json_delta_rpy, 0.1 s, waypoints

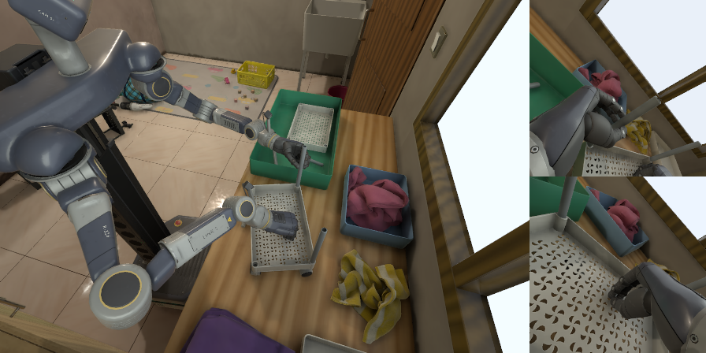R 574 -127 59, 13 1 -99, 95 27 13, 0, tips 15 44 123, 24 51 125, 7 51 125, -10 41 63, -21 40 57. L 606 76 173, 37 -93 -8, -92 -37 9, 10, tips 15 -33 124, 24 -57 125, 6 -59 125, -10 -40 64, -21 -39 58. Base. Camera 547 -509 788, -7 64 -76, 99 12 1

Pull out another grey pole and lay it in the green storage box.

{"right": {"position": {"x": -0.5, "y": -0.4, "z": -6.7}, "rotation": {"roll": -0.1, "pitch": 0.4, "yaw": -0.1}, "thumb": {"thumb_x": -0.2, "thumb_y": -1.1, "thumb_z": 1.1}, "index": {"index_x": -1.0, "index_y": -1.5, "index_z": -0.1}, "middle": {"middle_x": -0.2, "middle_y": -2.0, "middle_z": -0.8}, "ring": {"ring_x": -0.1, "ring_y": 0.2, "ring_z": -0.1}, "little": {"little_x": 0.7, "little_y": 0.0, "little_z": 0.6}}, "left": {"position": {"x": 0.2, "y": -2.0, "z": 0.0}, "rotation": {"roll": 0.8, "pitch": -0.7, "yaw": 0.0}, "grip": 0.00, "thumb": {"thumb_x": 2.9, "thumb_y": -22.8, "thumb_z": -8.3}, "index": {"index_x": -2.8, "index_y": 11.0, "index_z": -4.7}, "middle": {"middle_x": -1.3, "middle_y": 9.8, "middle_z": -4.7}, "ring": {"ring_x": 0.0, "ring_y": 0.0, "ring_z": -2.9}, "little": {"little_x": 1.0, "little_y": -1.0, "little_z": -3.5}}, "base": {"forward": 0.2, "left": 0.5, "turn_left": 0.0}}
